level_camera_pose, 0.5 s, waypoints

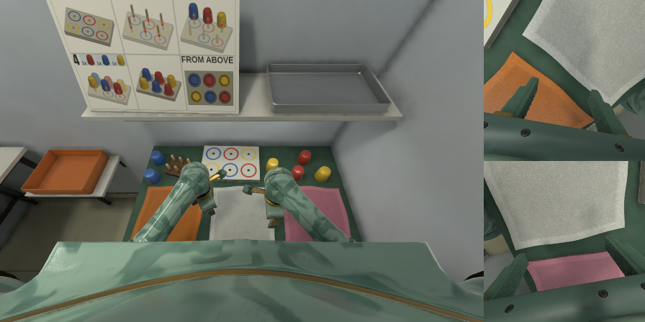R 100 626 188, 1 100 0, 0 0 100, 110. L -127 636 211, 0 100 1, 48 1 -88, 72. Base. Head 0 58. Camera 747, 0 85 53, 100 0 0
R525657297501600500500500600110 L468659303500600501548501412072 B500500500 E500500

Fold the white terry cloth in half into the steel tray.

L475659297500600500508500400064
